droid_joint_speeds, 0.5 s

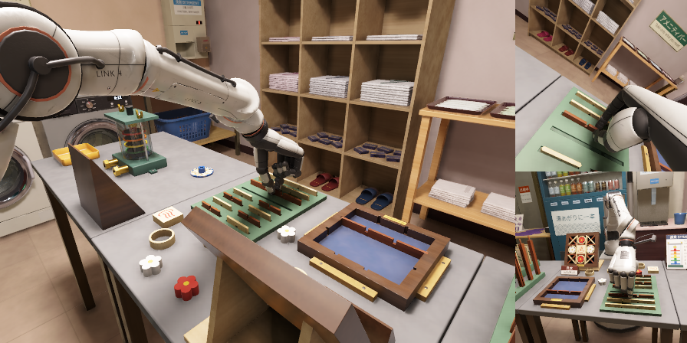R joints -16 35 76 -33 41 24, 804 186 33, 1 0 -100, 100 -9 1, 0, tips 21 56 176, 23 78 178, 9 61 101, -14 57 90, -30 56 81. Torso joints 303. Base. Camera 237 -324 416, 64 65 -40, 71 -71 -2

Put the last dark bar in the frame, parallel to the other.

[0.00, -0.02, -0.02, 0.01, 0.04, -0.04, 1.00, 0.000, 0.000, 0.000, 0.000, 0.000, 0.000, 0.000, 0.001, -0.011, 0.000, 0.002, -0.013, 0.000, 0.004, -0.010, 0.000, 0.000, 0.000, 0.000]
